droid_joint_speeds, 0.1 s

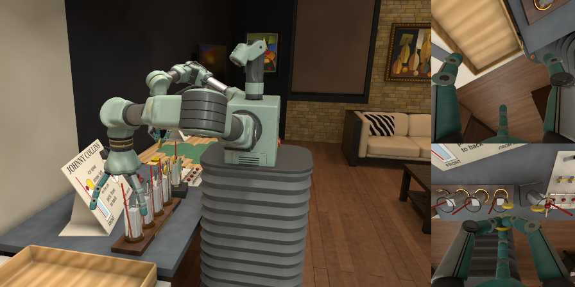R joints 116 27 -101 112 -99 100 -9, 421 -85 308, 0 -1 -100, -51 -86 1, 4, tips 0 -10 145, 7 2 144, -11 6 147. L joints 1 110 0 124 -102 96 -87, 320 440 271, 0 0 -100, 0 -100 0, 142, tips 0 82 147, 71 -41 147, -71 -41 147. Torso joints 440. Base. Camera -93 1225 670, 20 -94 -26, -98 -21 1

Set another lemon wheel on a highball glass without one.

[-0.25, -0.40, 0.00, -0.08, -0.15, -0.18, 0.40, 1.00, 0.000, 0.006, -0.009, 0.000, 0.012, 0.009, -0.007, -0.019, -0.001, -0.01, 0.00, 0.01, 0.00, 0.00, 0.00, 0.01, 0.00, 0.000, 0.000, 0.000, 0.000, 0.000, 0.000, 0.000, 0.000, 0.000, 0.000, 0.000, 0.000, 0.00]
